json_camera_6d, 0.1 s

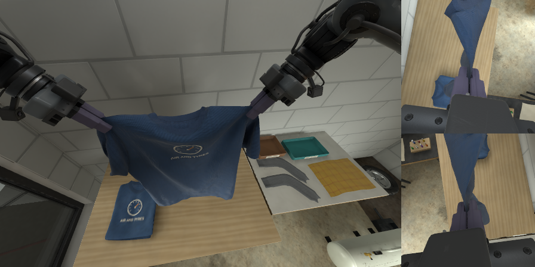R 144 -59 391, -53 62 58, -14 -74 66, 6. L -243 -21 350, 52 52 68, 13 74 -66, 6. Base. Head -8 48. Camera 1038, 0 -67 -74
{"right": {"position": [0.144, -0.059, 0.391], "rotation": [-0.837, -0.269, -0.476, -0.141, -0.735, 0.663], "gripper": 0.006}, "left": {"position": [-0.243, -0.021, 0.350], "rotation": [0.844, -0.433, -0.318, 0.129, 0.739, -0.662], "gripper": 0.006}, "base": [0.000, 0.000, 0.000], "head": [-0.141, 0.839]}

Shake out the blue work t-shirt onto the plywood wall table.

{"right": {"position": [0.143, -0.061, 0.388], "rotation": [-0.838, -0.268, -0.475, -0.139, -0.736, 0.662], "gripper": 0.000}, "left": {"position": [-0.244, -0.020, 0.351], "rotation": [0.840, -0.441, -0.317, 0.138, 0.737, -0.662], "gripper": 0.007}, "base": [0.000, 0.000, 0.000], "head": [-0.142, 0.842]}
